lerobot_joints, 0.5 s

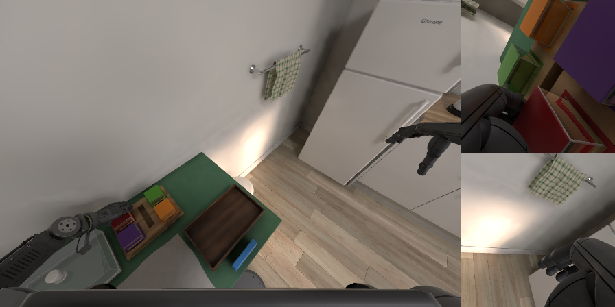R joints -63 75 89 126 86 -80 21, 374 -427 438, 0 0 -100, 100 0 0, 81, tips 13 -10 103, 18 89 104, 3 90 105, -11 90 102, -24 88 86. L joints -33 58 6 90 99 -29 -84, 360 470 47, 24 20 -95, -69 72 -2, 77, tips 12 6 104, 17 -84 105, 3 -84 105, -11 -84 102, -23 -83 88. Torso joints 854. Base. Head 0 49. Camera 129 0 721, 66 0 -75, 0 -100 0
{"right_j1.pos": -63.1, "right_j2.pos": 74.7, "right_j3.pos": 89.5, "right_j4.pos": 125.7, "right_j5.pos": 86.2, "right_j6.pos": -80.1, "right_j7.pos": 20.7, "right_grip.pos": 100, "right_thumb_x.pos": 12.5, "right_thumb_y.pos": -10.3, "right_thumb_z.pos": 103.3, "right_index_x.pos": 17.8, "right_index_y.pos": 88.9, "right_index_z.pos": 104.3, "right_middle_x.pos": 3.3, "right_middle_y.pos": 89.5, "right_middle_z.pos": 105.3, "right_ring_x.pos": -10.6, "right_ring_y.pos": 89.8, "right_ring_z.pos": 102.2, "right_little_x.pos": -23.7, "right_little_y.pos": 87.8, "right_little_z.pos": 85.8, "left_j1.pos": -32.7, "left_j2.pos": 58.4, "left_j3.pos": 5.6, "left_j4.pos": 90.1, "left_j5.pos": 99.0, "left_j6.pos": -29.1, "left_j7.pos": -84.3, "left_grip.pos": 96, "left_thumb_x.pos": 12.4, "left_thumb_y.pos": 5.9, "left_thumb_z.pos": 104.3, "left_index_x.pos": 17.2, "left_index_y.pos": -84.3, "left_index_z.pos": 104.9, "left_middle_x.pos": 2.8, "left_middle_y.pos": -83.9, "left_middle_z.pos": 105.1, "left_ring_x.pos": -10.8, "left_ring_y.pos": -84.0, "left_ring_z.pos": 102.3, "left_little_x.pos": -23.4, "left_little_y.pos": -83.3, "left_little_z.pos": 88.3, "t1.pos": 853.6, "forward.pos": 0.0, "left.pos": 0.0, "turn_left.pos": 0.0, "pan.pos": -0.1, "tilt.pos": 48.7}

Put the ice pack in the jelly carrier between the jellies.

{"right_j1.pos": -63.1, "right_j2.pos": 74.8, "right_j3.pos": 89.6, "right_j4.pos": 125.6, "right_j5.pos": 86.3, "right_j6.pos": -80.3, "right_j7.pos": 20.7, "right_grip.pos": 56, "right_thumb_x.pos": 12.7, "right_thumb_y.pos": 11.7, "right_thumb_z.pos": 104.6, "right_index_x.pos": 17.7, "right_index_y.pos": 66.4, "right_index_z.pos": 105.6, "right_middle_x.pos": 3.3, "right_middle_y.pos": 66.5, "right_middle_z.pos": 105.3, "right_ring_x.pos": -10.5, "right_ring_y.pos": 66.8, "right_ring_z.pos": 102.2, "right_little_x.pos": -22.7, "right_little_y.pos": 72.5, "right_little_z.pos": 92.0, "left_j1.pos": -50.6, "left_j2.pos": 64.8, "left_j3.pos": 19.8, "left_j4.pos": 107.9, "left_j5.pos": 93.7, "left_j6.pos": -21.1, "left_j7.pos": -60.9, "left_grip.pos": 96, "left_thumb_x.pos": 12.3, "left_thumb_y.pos": 5.9, "left_thumb_z.pos": 104.2, "left_index_x.pos": 17.2, "left_index_y.pos": -85.2, "left_index_z.pos": 105.3, "left_middle_x.pos": 2.9, "left_middle_y.pos": -84.1, "left_middle_z.pos": 105.1, "left_ring_x.pos": -10.7, "left_ring_y.pos": -84.2, "left_ring_z.pos": 102.3, "left_little_x.pos": -23.5, "left_little_y.pos": -84.6, "left_little_z.pos": 88.1, "t1.pos": 852.7, "forward.pos": -0.1, "left.pos": -0.1, "turn_left.pos": 0.0, "pan.pos": -0.1, "tilt.pos": 48.7}
